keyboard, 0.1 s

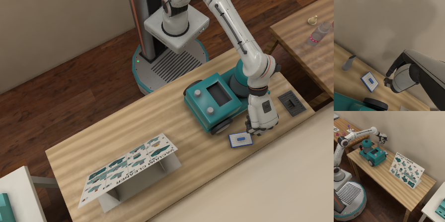R 319 930 265, -15 98 -9, 46 -1 -89, 0, tips 22 51 174, 24 78 175, 9 62 104, -14 57 92, -31 55 83. Base. Camera 1133, -4 94 34, 100 4 0

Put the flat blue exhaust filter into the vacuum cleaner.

> f14 s4 e2 l1 thumb 1 12 -3 index 1 -11 -4 middle 0 1 -3 ring 0 0 -4 little 1 1 -3
